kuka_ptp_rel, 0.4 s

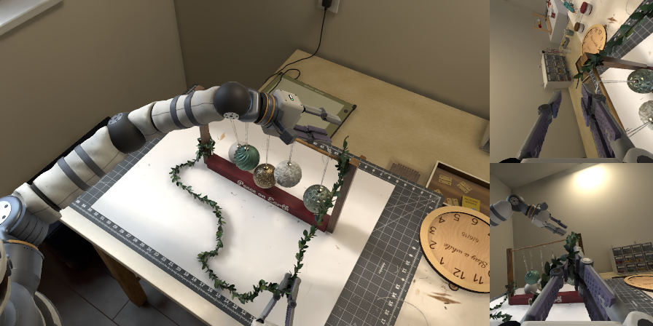R joints 62 26 125 87 29 -20 33, 560 18 196, 54 73 41, 83 -53 -16, 6. L joints 120 36 110 62 -118 -62 122, 700 276 359, 88 -4 -47, -47 -11 -87, 34. Torso joints 405. Camera 408 -258 975, 13 61 -79, 98 -20 0

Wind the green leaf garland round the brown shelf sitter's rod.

R: PTP_REL {A1 0.34, A2 0.33, A3 3.99, A4 7.02, A5 -1.07, A6 10.21, A7 -4.81}
R: GRIP(0.0)
L: PTP_REL {A1 2.00, A2 7.43, A3 -3.52, A4 12.97, A5 1.90, A6 1.03, A7 -29.93}
L: GRIP(30.3)
SET_torso({t1 -0.9})
